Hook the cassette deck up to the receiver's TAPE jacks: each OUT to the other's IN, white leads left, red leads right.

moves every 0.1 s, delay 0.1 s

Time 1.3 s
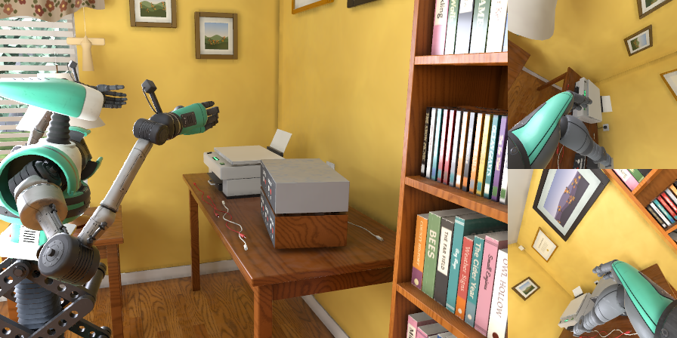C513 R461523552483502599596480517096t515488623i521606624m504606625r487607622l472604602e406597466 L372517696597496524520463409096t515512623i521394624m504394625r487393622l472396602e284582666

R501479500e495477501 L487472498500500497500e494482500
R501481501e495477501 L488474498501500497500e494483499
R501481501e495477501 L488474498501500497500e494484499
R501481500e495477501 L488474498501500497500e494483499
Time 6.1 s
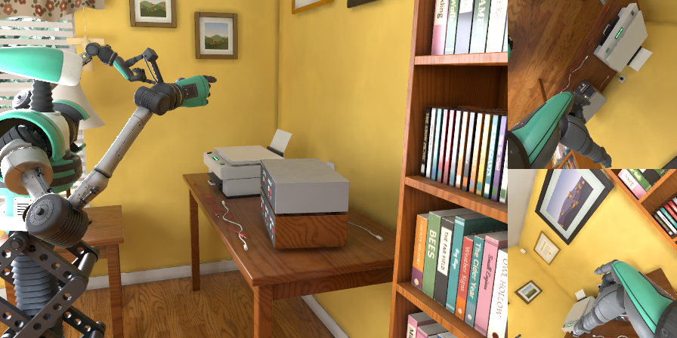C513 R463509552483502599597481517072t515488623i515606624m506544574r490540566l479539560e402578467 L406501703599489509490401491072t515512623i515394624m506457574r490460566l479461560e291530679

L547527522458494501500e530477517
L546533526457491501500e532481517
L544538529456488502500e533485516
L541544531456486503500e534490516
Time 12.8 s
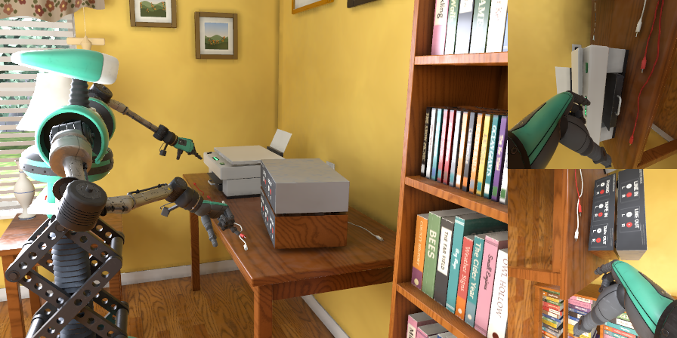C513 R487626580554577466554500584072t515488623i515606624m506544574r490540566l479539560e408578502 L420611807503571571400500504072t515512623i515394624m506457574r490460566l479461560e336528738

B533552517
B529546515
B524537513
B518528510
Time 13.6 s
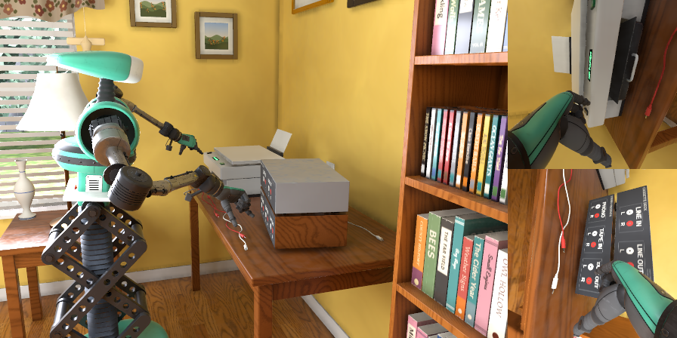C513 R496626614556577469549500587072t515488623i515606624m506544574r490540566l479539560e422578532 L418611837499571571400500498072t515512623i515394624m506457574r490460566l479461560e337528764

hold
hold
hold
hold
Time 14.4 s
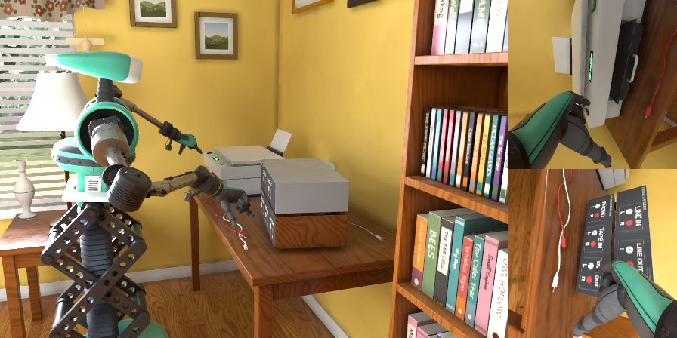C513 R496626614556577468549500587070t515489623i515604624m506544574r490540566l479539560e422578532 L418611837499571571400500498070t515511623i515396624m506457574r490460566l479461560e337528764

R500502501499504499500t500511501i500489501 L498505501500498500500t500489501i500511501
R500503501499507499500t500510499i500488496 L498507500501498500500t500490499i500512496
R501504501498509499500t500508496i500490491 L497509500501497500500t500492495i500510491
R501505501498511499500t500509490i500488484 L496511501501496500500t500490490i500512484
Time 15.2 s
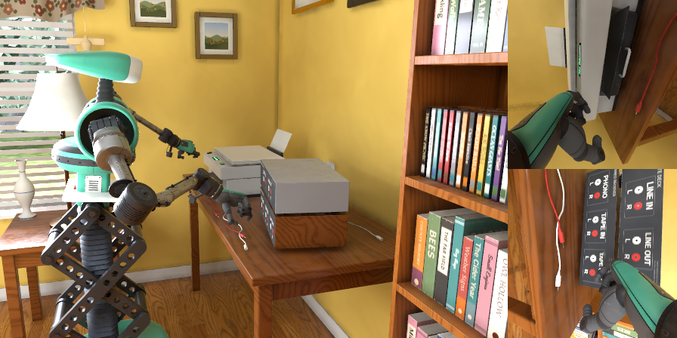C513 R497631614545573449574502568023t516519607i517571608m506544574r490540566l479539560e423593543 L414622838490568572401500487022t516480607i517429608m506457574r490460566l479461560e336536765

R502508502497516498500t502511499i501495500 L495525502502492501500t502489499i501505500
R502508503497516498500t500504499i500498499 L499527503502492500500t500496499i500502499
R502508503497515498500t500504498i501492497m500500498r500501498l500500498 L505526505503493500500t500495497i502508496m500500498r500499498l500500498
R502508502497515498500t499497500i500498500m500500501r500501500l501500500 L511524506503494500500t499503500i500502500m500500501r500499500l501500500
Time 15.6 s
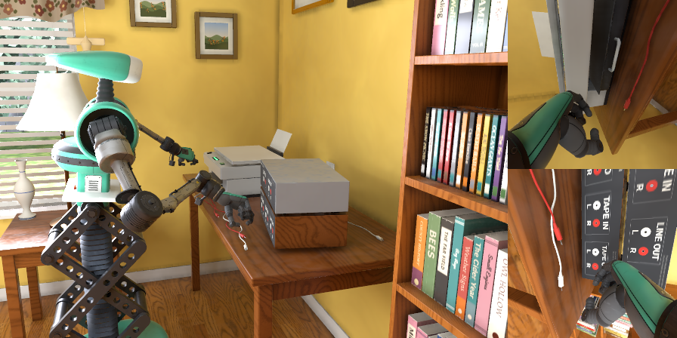C513 R498633614536570438585502552013t517527606i518565607m506544573r490540566l479539559e425601554 L413631839483566573403500478012t517473606i518435607m506457573r490460566l478461559e337547767

R502508502497516498500t501501501m500500501 L513522506502495501500t501499501m500500501r500500501
R502508502497516498500t501504499i501497499m500500501r500499500l501500500 L513521504501496501500t501497500i500503500m500500501r500501500l501500500
R502508502497515498500t501512496i502489495m500500497r500500497l500500498 L511519503501497500500t501488496i502511495m500500497r500500497l500500498
R502508501498515498500t500501500i500500501m500500501r500499500l499500500 L508517502t500499500i500499500m500499500r499500500l499500500
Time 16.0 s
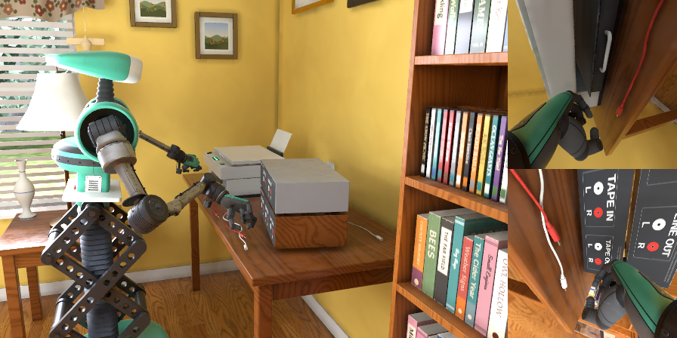C513 R498637615523567429595501532005t518532605i519559605m506543573r490540565l479539559e426606565 L418640841478565573404500472005t518468605i519441606m506457573r490460565l479461559e342561767

R502512501498514499500i499506503m500500501r500500501l500500501 L505516502501499500500r500500501l500500501
R501516501498512499500 L504513501m500500502
R501519501498508499500 L503511500
R501520500499505499500 L501508501
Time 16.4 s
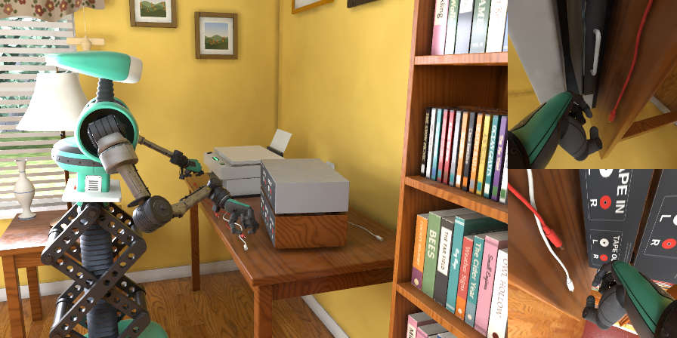C513 R498643615511565425599501515010t517529606i518565608m506543574r490540566l479539560e427609573 L420646841477564573404500471009t517471606i518436607m506457574r490460566l479461560e344568766

R501515500499503499500e501501506 L500506500
R500510500 L500504500
R500504500500501500500
R500502500
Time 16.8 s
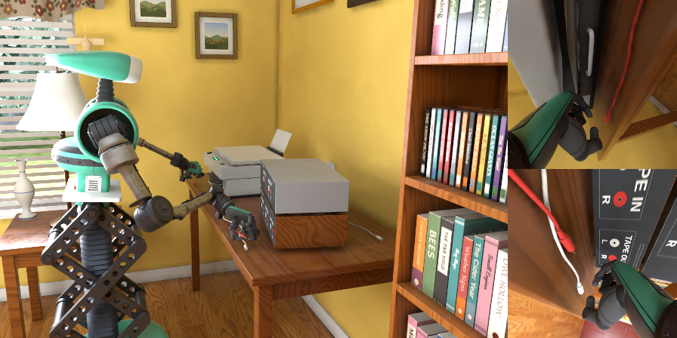C513 R498648615509564424599500512010t518529606i518565608m506543574r490540566l479539560e427610575 L420648841478564573404500471009t517471606i518436607m506457574r490460566l479461560e345570765

hold
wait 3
R500502499 L500501501
R500504498 L500504501
R501508497 L501507502
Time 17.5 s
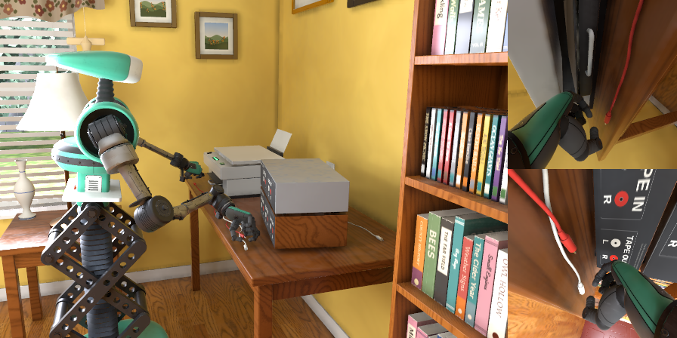C513 R499649615509564424599500511010t518529606i518565608m506543574r490540566l479539560e427610575 L420648842478564573404500471010t517471606i518436607m506457574r490460566l479461560e345570765

R502511497500499500500 L501510503
R501513498 L501513503500501500500
R501512498 L501515503
R500509499 L501514503
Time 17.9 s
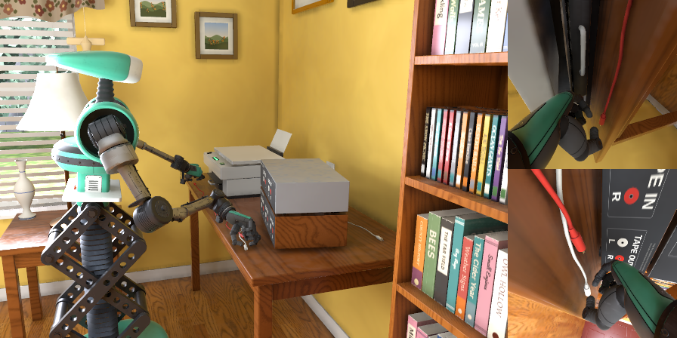C513 R499653614509564424599500512010t518529606i518565608m506543574r490540566l479539560e426610575 L420653843478564573404500472010t517471606i518436607m506457574r490460566l479461560e348575764

R500506500 L501512502
L500508501
R499504500 L500505499
L500503500
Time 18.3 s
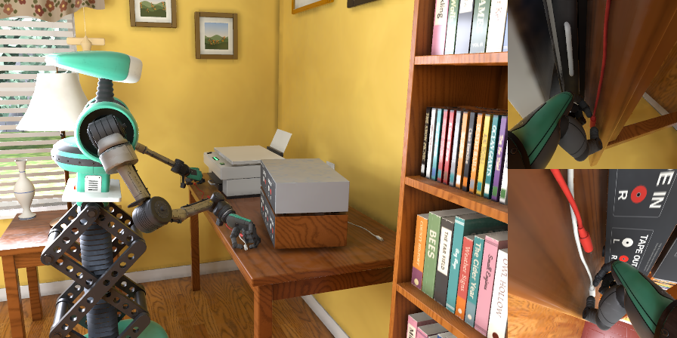C513 R499654613509564424599500512010t517529606i518565608m506543574r490540566l479539560e426610575 L421657843478564574404500472009t517470606i518436607m506457574r490460566l479461560e349578763

hold
Rt501499501 Lt501501501
hold
Li500499501
Lt502502501
Li499499501
hold
Rt501502501i500497500 Lt502499501i500502501
R500503500t501504500i501495500 L501502500500501500500t501496501i501505500
R500502500500501501500 L501501501
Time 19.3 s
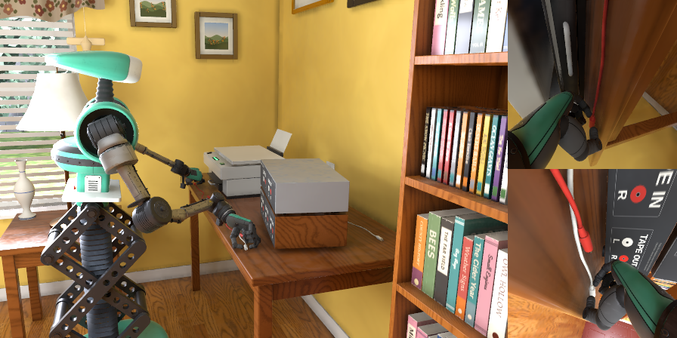C513 R499654614510564424599499512009t517530606i518564608m506543574r490540566l479539560e426610575 L421657843479564574404500472008t517470606i518437608m506457574r490460566l479461560e349578763

Rt501504500i501495500 Lt501496500i501506499
Ri500495500 Li500505500
Ri501495500 Li500505500
Rt500502500i501495500 Lt500498500i500505500
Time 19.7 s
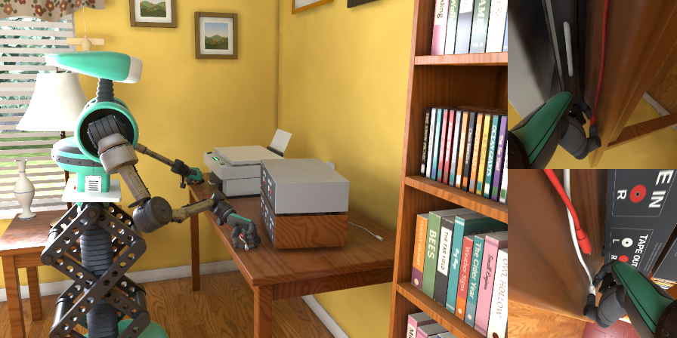C513 R500654614509565424599500511003t517534606i518561608m506543574r490540566l479539560e426610576 L421657844479564574404500473002t517467606i518442608m506457574r490460566l479461560e349578763

Rt500502500i501495500 Lt501499499i501502499
Rt500501500i500497500 Lt501496498i501505497m500500497r500500497l500500498
Rt500501499i500497498m500500499l500500499 Lt501493496i501507495
Rt501504497i501494496m500500497r500500497l500500498 Li501507496m500500497r500500497l501500497
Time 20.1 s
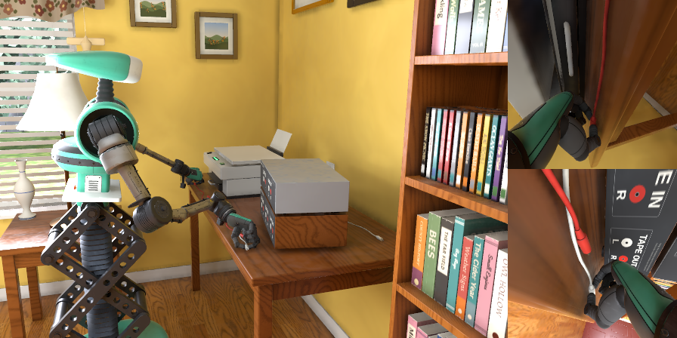C513 R500654614509565424599500511002t517535606i518559608m506543574r490540566l479539559e426610576 L421657844479564574404500473001t517466606i518443607m506457572r490460564l479461558e349578763

Rt501507496i502491495l500500497 Lt501492497i502509496m500500497r500500497
Rt501507496m500500497r500500497 L500500499t501491496i502510495m500500497r500500497l501499497
Rm500500497r500500497l501501497 L499497499m500500497r500500497
Rt501508496i502490495m500500497 L499491499t501490495i501511494m500500497r500500497l500500498
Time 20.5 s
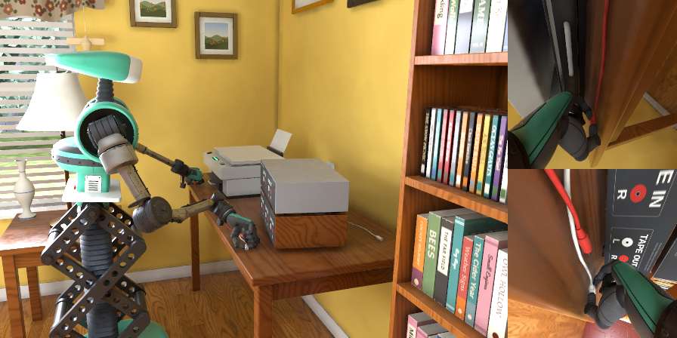C513 R500654613509565424599500511000t518536605i519558607m506544570r491540562l479539556e426610576 L421657843479564574404500473001t517466606i519443608m506457568r491460560l479460555e349577763

Rm500500497r500500497l501501498 L499482500t501493497i501508496m500500497l500500498
R499502499500499501500m500500497r500500497l500500498 L499474499t501495498i501505498m500500497r499499497l500500498
R499501499501499501500 L498468498501500500500m500500497l500499498
R498498500503498502500t501509496m500500497r499501497l500500498 L497461497502500501500i501505497m500499498
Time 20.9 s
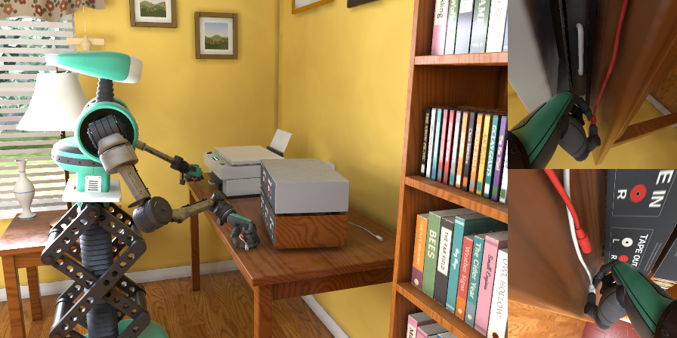C513 R500654613509565424599500512000t518536606i519558607m506544567r491540559l479540554e426610575 L420649843479564574404500473001t518466606i518443608m506457565r490460557l479460553e345570765

R499495500505497504500 L497455495502500501500i501506497r500498499l500499499
R500491499506496506500t501507496i501491496m500501498l500501498 L498448493503499501500t500494497i501507496m500499499l500499499
R500488499508495507500t500504498i500494498m500501498r500501499 L498445491504499501500t501492497
R500487500510493508500t500503498i500496498r500502499l500501499 L501444489504499502500t501491496i502508495r500499499
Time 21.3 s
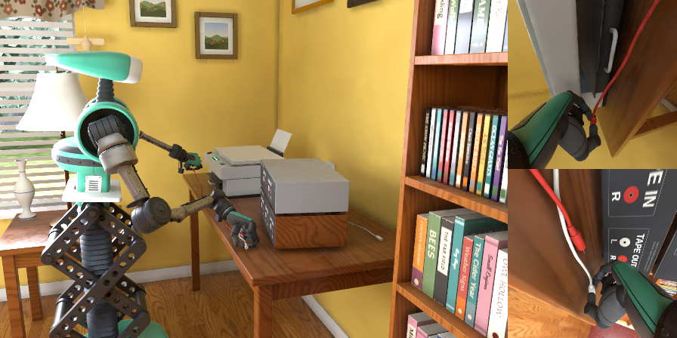C513 R499651614508572431598506518001t518535606i519558608m506544563r490541557l478541551e425609571 L419627841478560577404501472001t518466606i518444608m506455563r490458556l478458551e340554767

R500487500512491509500 L505444487504500502500t501490495i502509494
R501489500513490509500 L511445484505500502500i502510494
R501491501513489510500t501505498i501496498 L516448481506499502500
R500493501512489510500i501495497 L521450479506499502500
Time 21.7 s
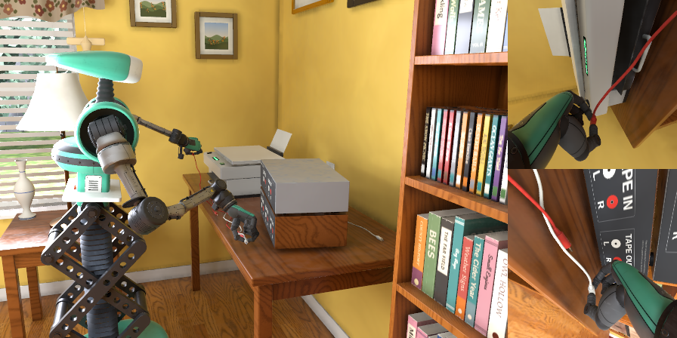C513 R499647614507583445593514533001t518535606i519557608m506545563r490543556l478542551e424607563 L423604835477554581404501472001t518466607i518444608m506455563r490457556l478458551e337543767

R500493501512489510500i500496498e501490482 L524452478506500502500
R500493501512488510500i500495497 L525453477506500502500
R501493501512487509500t500505498i501496498 L525454477506500502500t500493496i501508496
R500495502511486509500t500506497i501495497 L524454477506500502500t500494497i501507497
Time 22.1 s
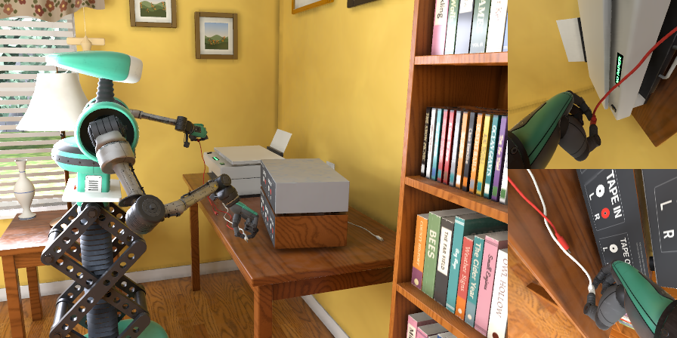C513 R499645616503592460584519551001t518535606i518557608m506545563r490543556l478542551e424603556 L434585826475546585404500472001t518466607i518444608m506455563r490457556l478458551e339548767

R500496503510485508500t500507497i501494497 L524454478507500502500t500495497i501506497e524533503
R500496504508483506500t500508496i501493496 L525454477507500502500t500493497i501506496
R500496505507482504500t501509496i502492496 L526455475507501502500t501492496i502507495
R501495504506482503500t501510495i502491495 L525457473507502502500t501491496i502508495
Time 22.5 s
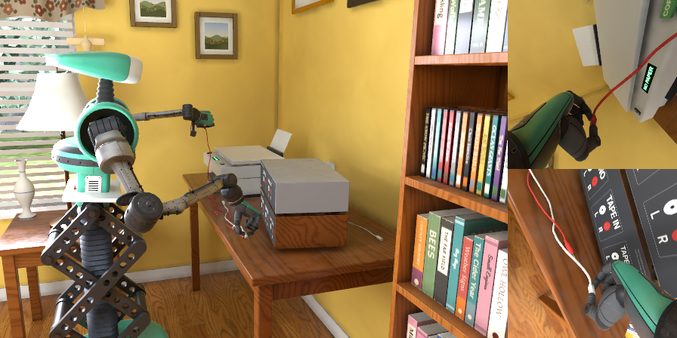C513 R499643618503596471570519569001t518535606i518558608m506545563r490543556l478542551e425600552 L443568818474539588404500472001t517466607i518444608m506455563r490457556l478458551e350561768

R500496504505482503500 L524459470509504502500t501490495i502509494
R499495505504481501500t501510495i502490494 L524462466510506502500t500494497i500506496
R499495506503481499500 L525465463510508501500t500495498i500505497
R499495506502481497500 L525467461510509501500
